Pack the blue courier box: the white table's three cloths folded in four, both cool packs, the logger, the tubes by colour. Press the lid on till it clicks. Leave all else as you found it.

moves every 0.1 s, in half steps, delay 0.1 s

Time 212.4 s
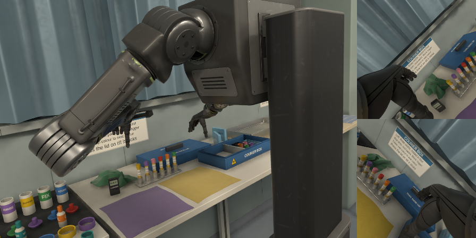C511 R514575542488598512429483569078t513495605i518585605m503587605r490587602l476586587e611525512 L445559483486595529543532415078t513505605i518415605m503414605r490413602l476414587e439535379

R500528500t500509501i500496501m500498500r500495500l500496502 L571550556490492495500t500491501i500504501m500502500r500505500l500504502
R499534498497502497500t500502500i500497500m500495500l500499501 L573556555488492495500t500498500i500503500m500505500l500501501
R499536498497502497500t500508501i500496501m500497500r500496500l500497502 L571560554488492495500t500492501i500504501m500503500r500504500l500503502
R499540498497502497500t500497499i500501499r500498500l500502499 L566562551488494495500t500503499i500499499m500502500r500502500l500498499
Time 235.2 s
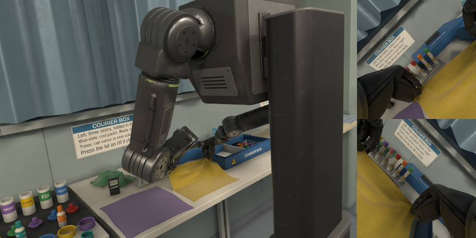C511 R523602532485597516433478571000t513537602i515549605m504548605r489544602l477545592e615538495 L483600504487597519554523419000t512461602i518452605m503453605r490457602l477456592e472555406

R520484469514502510500 L521484464513502509500
R523484466514502512500e532502461 L524486461516502510500
R524490463514502512500 L526490461516502510500
R524496463514502512500 L526496461516502510500
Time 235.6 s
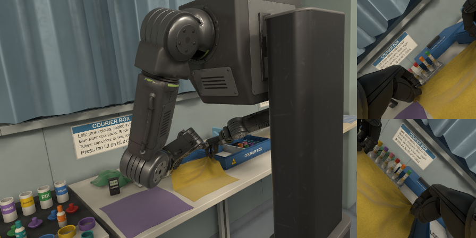C511 R526600527479595523435469569000t513537602i515549605m504548605r489544602l477545592e620539489 L487597499483595526552532420000t512461602i518452605m503453605r490457602l477456592e473556401

R524504463514502512500 L526504461516502510500
R527510465514502512500 L527510458516502510500
R527514465512502511500 L527514458515502508500
R527516465512502511500 L525518459515502508500
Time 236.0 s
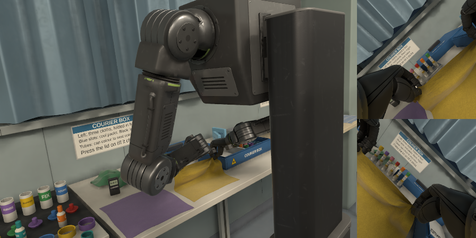C511 R529600522473592530438460567000t513538602i515549605m504548605r489544602l477545592e624540479 L491598493478591534549541423000t512461602i518452605m503453605r490457602l477456592e475558394

R523518466512502511500 L524520461513502509500
R522520468512502511500 L522522464513502509500
R522520470511502509500e502512432 L523524466511502507500e510502478
R520524471511500507500 L522526468511500507500e509502483
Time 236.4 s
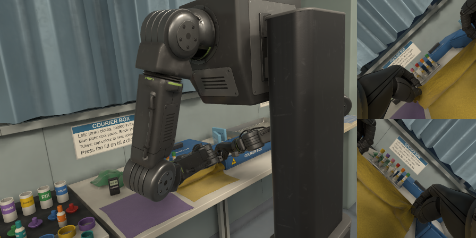C511 R533603518468588536441452565000t513538602i515549605m504548605r489544602l477545592e625543468 L495601488475588541546548425000t512461602i518452605m503453605r490457602l477456592e477559390

R520526471511500507500 L520530469510500505500
R518528471508500506500 L518534471510500505500
R518528476508500506500 L517534474510500505500
R514528477506500505500 L516534476
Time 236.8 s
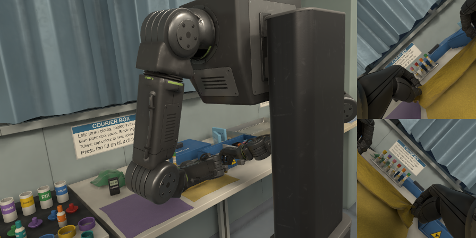C511 R536607514465585540443447563000t513538602i515549605m504548605r489544602l477545592e625544460 L498606484472585545545553428000t512461602i518452605m503453604r490457602l477456592e479559388

R511524482506500505500 L513530479505500503500
R507518488 L508522485503500503500
R504510493 L505514490502500501500
hold
